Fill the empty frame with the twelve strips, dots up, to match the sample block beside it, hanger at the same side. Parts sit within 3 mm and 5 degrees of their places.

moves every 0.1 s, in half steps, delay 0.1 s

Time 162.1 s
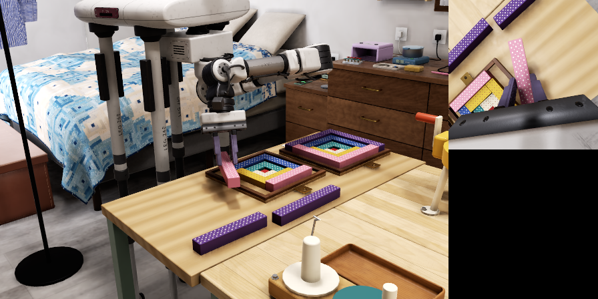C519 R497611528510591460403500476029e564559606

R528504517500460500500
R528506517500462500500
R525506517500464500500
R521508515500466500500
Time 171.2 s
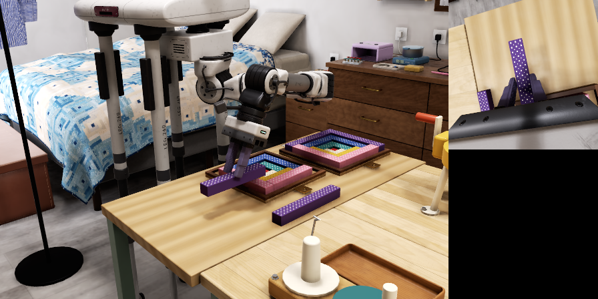C519 R498610516467590473437500578029e570580608

R506504615
R506504615
R506506615501498502500
R506508615
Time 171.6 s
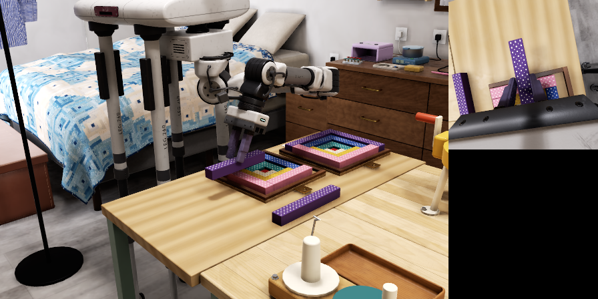C519 R500611540468591473436500577029e576581627

R504510609501498502500
R505510599
R504510579
R503510555502500499500
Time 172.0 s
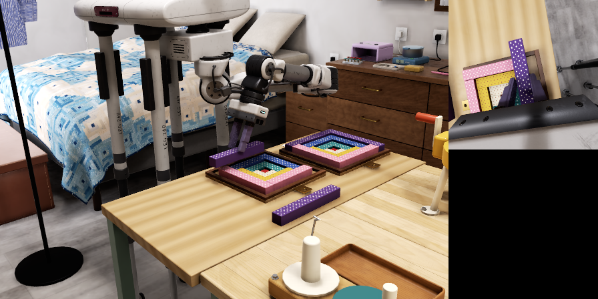C519 R502612562467590472435500576029e578585646

R500506529
hold
hold
hold
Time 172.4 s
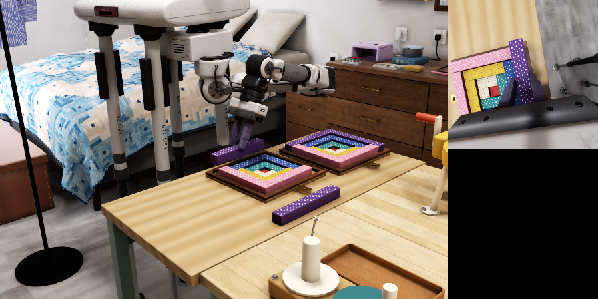C519 R502613567468591473435499576029e578586649

R502516499
R503528498501498502500
R503526498
R504516495
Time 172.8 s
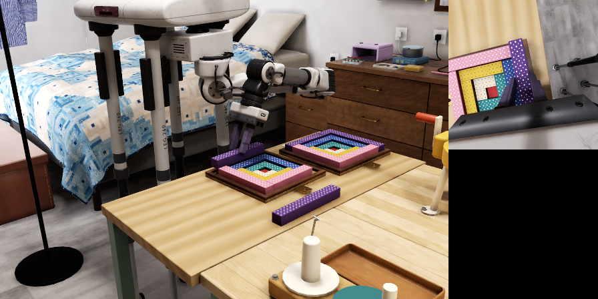C519 R503618567467591473434498575029e578589650

R502512496
R501512497
R500512500
R500512500
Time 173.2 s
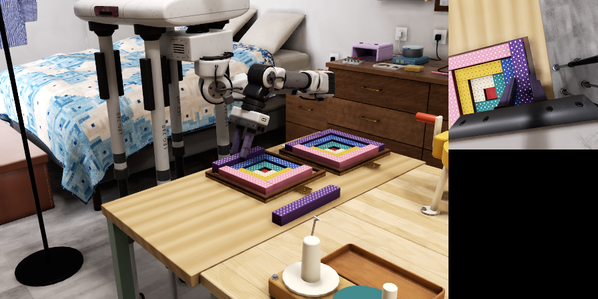C519 R503620566467591473435499576029e578590650

R500510500
R497508499
hold
hold
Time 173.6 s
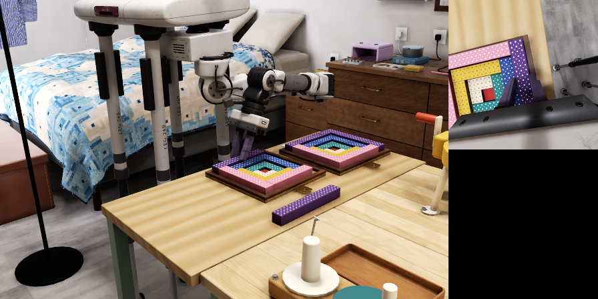C519 R503622566467591473434499575029e578591650

hold
R500500500500500500517
hold
hold
hold
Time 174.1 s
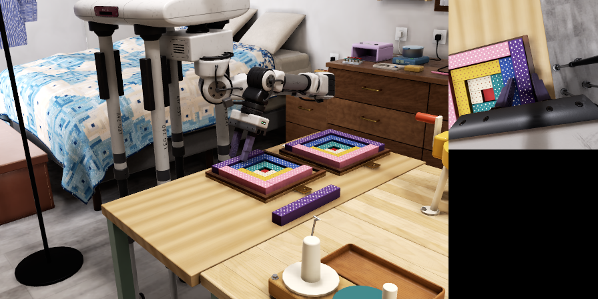C519 R503622566467591473434499575046e578591650

hold
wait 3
R502472496
R507446488
R518454469
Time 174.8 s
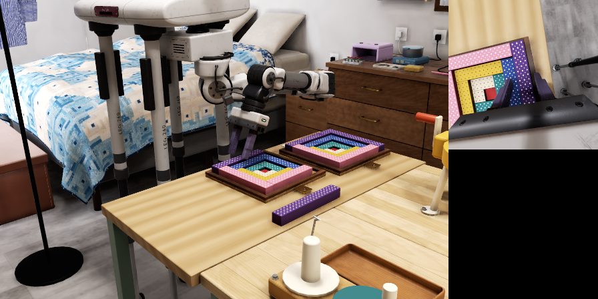C519 R503616565467591473434499575046e578587649

R531478449502502499500
R544490428
R550492419502500496500
R554492415
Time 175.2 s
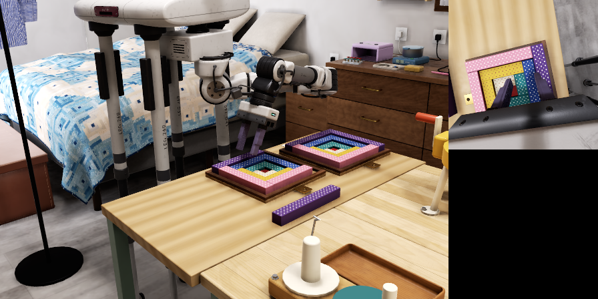C519 R511613552468591475435498576046e578584640

R553494413502500496500
R553498413
R553500413501500497500
R553500413501500497500
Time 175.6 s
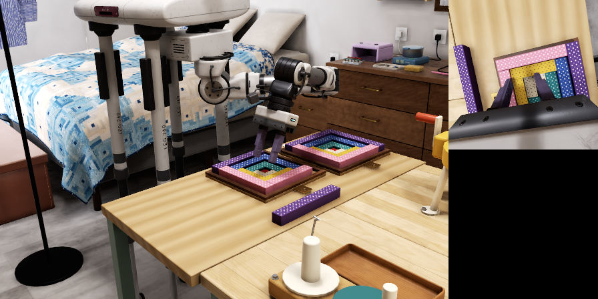C519 R522612533470592476435498576046e576582627

R553502413502502496500
R553506413
R554508415501500494500
R552514418
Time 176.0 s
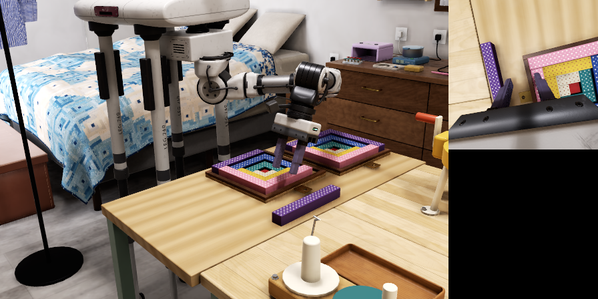C519 R533613515471593478436498577046e572580614

R545520426501500497500
R536530441501500497500
R526534459
R515524479
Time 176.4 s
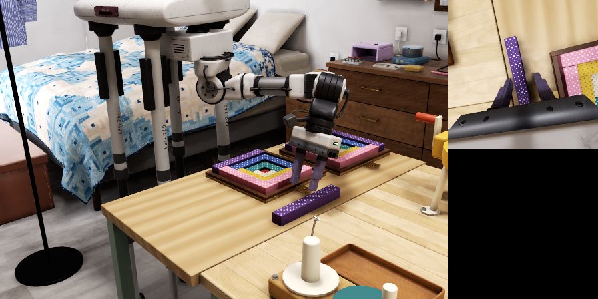C519 R540618502473594479436499577046e568581603

hold
hold
R500500500
R500502500
